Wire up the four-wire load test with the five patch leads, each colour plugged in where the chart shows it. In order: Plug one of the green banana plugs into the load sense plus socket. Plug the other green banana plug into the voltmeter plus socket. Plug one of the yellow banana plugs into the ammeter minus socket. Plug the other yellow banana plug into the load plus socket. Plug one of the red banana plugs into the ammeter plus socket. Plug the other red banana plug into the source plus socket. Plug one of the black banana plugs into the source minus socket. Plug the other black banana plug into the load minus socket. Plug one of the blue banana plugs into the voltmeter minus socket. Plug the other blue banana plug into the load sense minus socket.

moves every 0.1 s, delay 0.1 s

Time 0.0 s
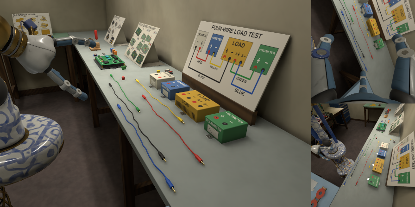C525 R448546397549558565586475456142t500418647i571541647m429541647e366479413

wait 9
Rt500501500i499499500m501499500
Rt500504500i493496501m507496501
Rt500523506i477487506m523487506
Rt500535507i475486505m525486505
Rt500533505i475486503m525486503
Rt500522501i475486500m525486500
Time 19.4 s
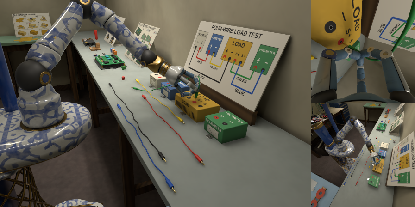C525 R545589474584543466539410483006t500484628i507495635m492495635e429510497

R498505501501500501500
R496505502501500502500
R495504502501500502500
R495505502501500502500
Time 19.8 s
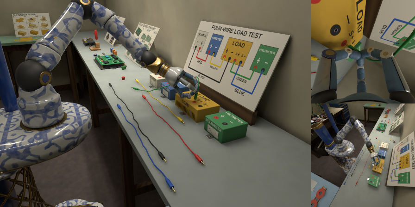C525 R544591474583544467540410482006t500485628i507496635m492496635e430510497

Rt500506496
hold
R499501500
hold
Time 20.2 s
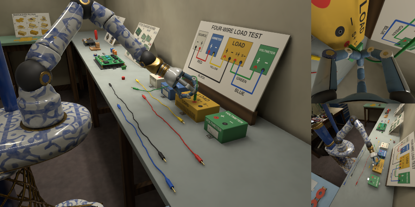C525 R543592475583545467542411481005t500485628i507496635m492496635e429510497

R499502500500500502500
R500504500502500507500
R500506499505500512500
R501507499507500516500
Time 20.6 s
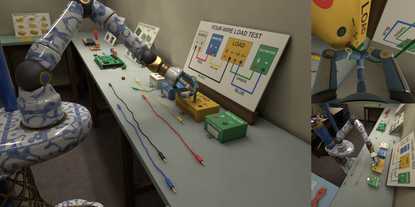C525 R543593475580551468547414480005t500485628i507496635m492496635e430509495

R502509499507500518500
R502511499507500519500
R502512498507499519500
R502514498508499519500
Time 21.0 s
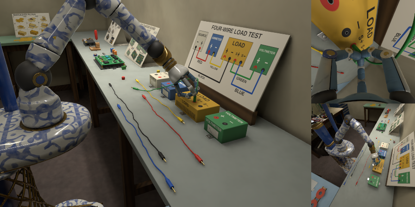C525 R543595475565571473565430472004t500486628i508498635m492498635e439500478

R503517498508500519500
R502519498507500519500t500504497
R502522499506499518500t500504498i473491478
R501522499504499512500
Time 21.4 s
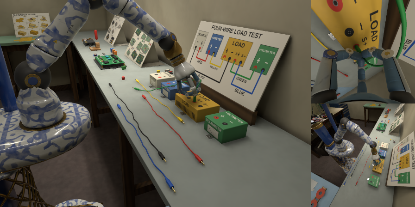C525 R543596475546587482580450466004t500488627i509499634m492499634e449499462

R501521499502500506500
R500516499
R500510499
R500505499
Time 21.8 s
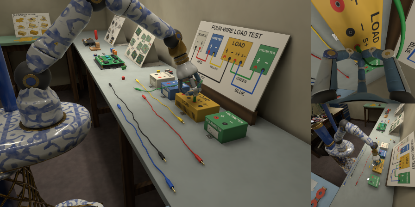C525 R543596475541590485583457465004t500487627i508499634m492499634e452501457

R500501499
R500501499
hold
Ri473492477
hold
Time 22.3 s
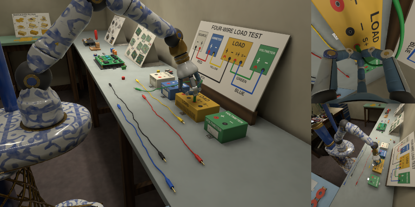C525 R543595475540590485583457465004t500487628i508497635m492498635e451500457

Rt500500499i489497494m511497494
Rt500501500i511508507m489508507
Rt500501500i511509507m489509507
Rt500500501i510511507m490511507
Rt500499500i510510506m490509506
Ri504503502m497503502
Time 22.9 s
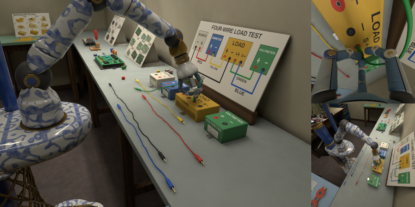C525 R543596475540591485583458465016t500488628i517505641m483505641e452501457

Ri500499500m500499500
hold
Rm502498499
hold
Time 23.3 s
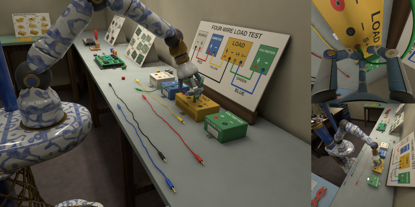C525 R543596475540591485583458465021t500487628i520507643m480508643e452501457

hold
R496489502
R489478504502500499500i499500500
R476474509505501496500i498501502m502501502
R464476514509502495500i497502502m504501502
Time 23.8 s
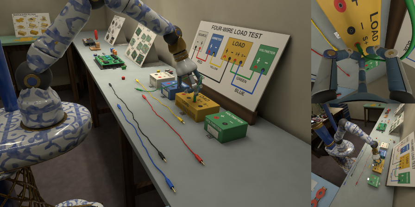C525 R541591476540590486583457464019t500487628i518506643m481507643e449498456

R453480519514502498500i497501502
R448486523518503502500i498501502m502501502
R453497530523504506500
R461507537527505510500
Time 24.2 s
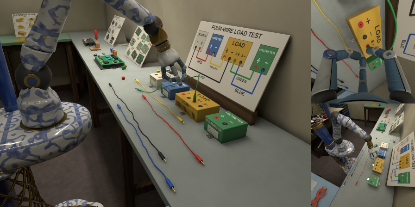C525 R523583484544590501580462454016t500487628i516508645m485508645e432486452

R470513538528505513500
R474515538528505516500
R477515536526504519500
R479514534524502522500e536517474
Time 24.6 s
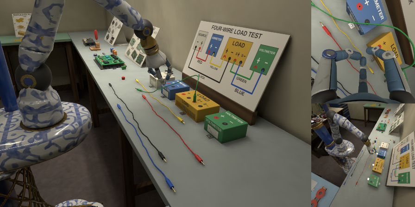C525 R508587500530589533579496439016t500487628i515508646m484509646e431485445

R481512531521501525500
R483511530517500528500
R483513531510498530500
R483515530504498530500
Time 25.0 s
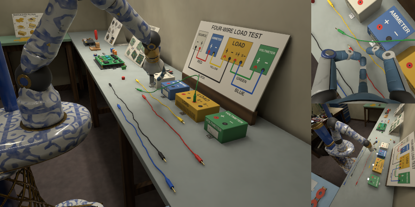C525 R499592515501582558571540442016t500487628i515508646m484509646e446493437

R483517530499498527500
R483518528495498522500
R486516523494498515500
R490511516495499509500
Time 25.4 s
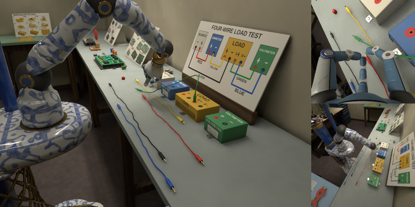C525 R491598526471576558554563444016t500487628i515508646m485509646e460506446

R494506509497499505500
R497504505498499502500
R499502502499500501500
hold
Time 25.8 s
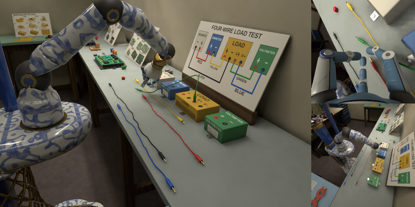C525 R487603532460576552547565440016t500487628i515508646m485509646e463511452

R500500500
hold
hold
hold
R496505506500502500500
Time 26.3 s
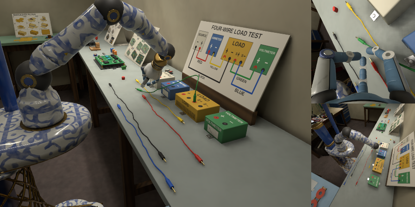C525 R487603532460576552546565440016t500487628i515508646m485509646e463511452

R492510513500504500500
R490515517500505500500
R490517517500505500500
R491519513500504500500
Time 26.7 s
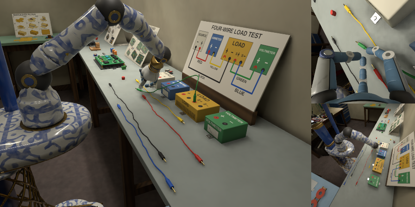C525 R484608538463576554543565438016t500487628i515508646m485509646e463512454

R494519508
R496515505
R498511502500501500500
R499506500i500501501m500501501
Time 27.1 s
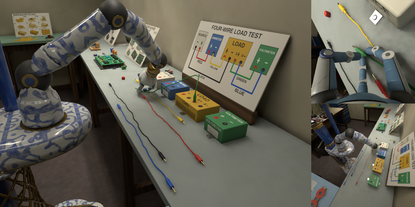C525 R482615541464576555541566436015t500487628i515507646m485507646e465515457

Ri500505502m500504502
Ri500510503m500508503
R499503501i500513503m501511503
Rt500488507i487498490m513497490
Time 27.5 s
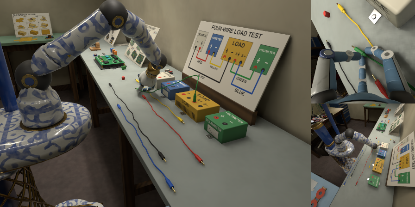C525 R482615541465575555540566436013t500487628i515505646m486505646e465515457

R499506501500500500500t500481506i485495487m514494487
R500507501i488494488
Rt500490501
hold
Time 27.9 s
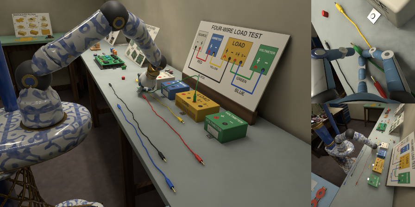C525 R482616541465576555540566436016t500469634i508501638m491501638e466516457

R499499500t500499500
R499497500t500501499
R499495500t500503499
R500492500t500504499i492500496
